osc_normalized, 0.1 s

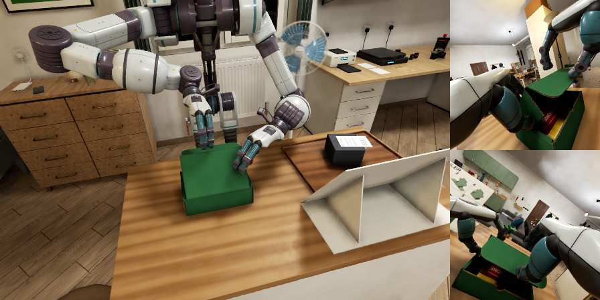R 595 -63 189, 47 4 -88, 88 6 47, 50, tips 22 23 153, 30 93 155, 6 93 155. L 655 45 117, 26 -58 -77, -72 42 -56, 50, tips 21 -23 153, 30 -93 155, 6 -93 155. Base. Camera 1293 -69 640, -81 7 -57, 13 99 -5

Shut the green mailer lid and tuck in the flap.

[-0.005, 0.001, -0.001, 0.006, -0.051, 0.001, 0.17, -0.004, 0.001, 0.007, 0.000, 0.000, 0.000, 0.000, 0.000, 0.000, 0.000, 0.000, 0.000, 0.000, 0.000, 0.000, 0.18, 0.000, 0.000, 0.000, 0.000, 0.000, 0.000, 0.000, 0.000, 0.000, 0.000, 0.000, 0.000]
